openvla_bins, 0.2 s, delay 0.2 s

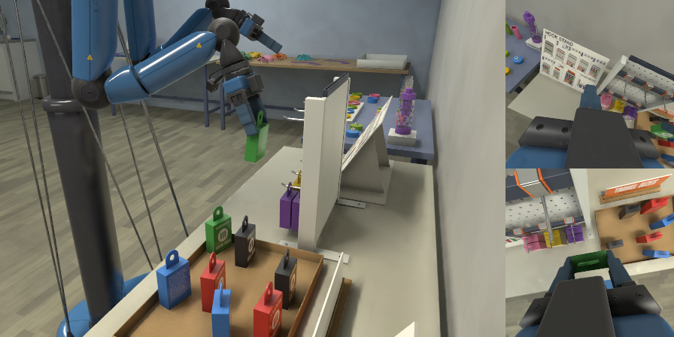R 11 -100 910, 35 92 17, -41 31 -86, 60. L 76 -376 1190, 83 56 7, -12 31 -94, 0. Base. Camera 1301, 0 -93 -38

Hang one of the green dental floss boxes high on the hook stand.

144 129 132 128 129 123 148 128 128 128 128 128 128 1 128 128 128
